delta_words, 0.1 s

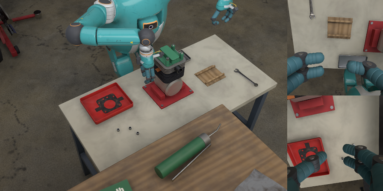R 6 1091 1079, 0 100 0, 42 0 -91, 26, tips 0 -22 145, 12 21 147, -12 21 146. L 389 1023 1400, 0 100 -1, -84 0 -55, 32, tips 0 25 129, 12 -24 130, -12 -24 130. Base. Camera 1374, 0 75 66, 100 1 0

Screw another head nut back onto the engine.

R left 27 down 54 near 30 ccw 27 close 1t500500500i500500501m500500500 L right 0 close 1t500500500i500499500m500500500 B500500500
